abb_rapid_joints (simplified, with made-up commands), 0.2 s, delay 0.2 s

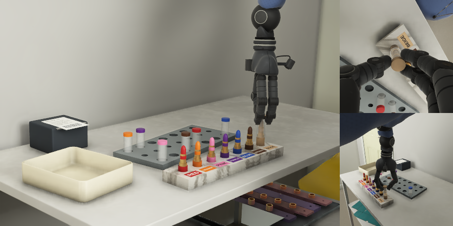R joints 124 38 -123 131 -60 15 54, 568 -151 109, -5 8 -100, -57 81 10, 13, tips 0 -19 176, 15 16 178, -15 17 178. Torso joints 571. Camera 67 1276 472, 47 -85 -24, -87 -49 2
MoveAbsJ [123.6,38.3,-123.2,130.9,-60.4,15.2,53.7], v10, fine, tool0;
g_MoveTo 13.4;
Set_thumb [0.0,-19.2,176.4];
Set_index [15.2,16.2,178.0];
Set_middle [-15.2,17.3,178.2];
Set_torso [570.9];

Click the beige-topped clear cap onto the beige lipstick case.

MoveAbsJ [122.2,38.2,-123.6,130.8,-60.1,13.7,53.5], v50, fine, tool0;
g_MoveTo 17.3;
Set_thumb [0.0,-21.7,176.7];
Set_index [15.2,18.6,178.2];
Set_middle [-15.2,19.9,178.5];
